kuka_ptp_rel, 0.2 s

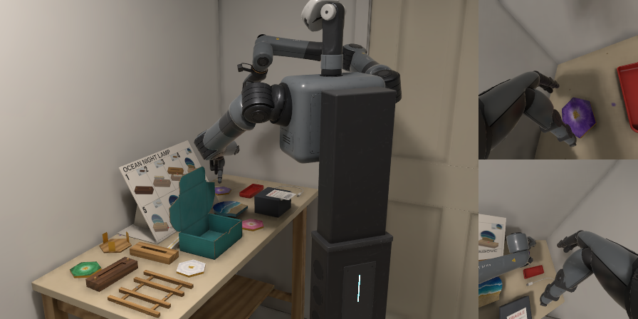R joints 100 34 -68 89 -112 88 -105, 532 100 432, 0 0 -100, 100 0 0, 96, tips 17 -13 122, 29 106 123, 6 107 125, -13 40 67. L joints 44 31 -52 61 35 -41 30, 727 190 74, 3 3 -100, -98 21 -3, 96, tips 17 13 122, 29 -106 123, 6 -107 125, -13 -40 67. Torso joints 788. Base. Camera -1236 675 762, 92 -27 -29, -29 -96 -2

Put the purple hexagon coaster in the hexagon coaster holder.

L: PTP_REL {A1 -0.59, A2 -1.08, A3 -0.87, A4 -3.27, A5 1.69, A6 3.61, A7 -3.41}
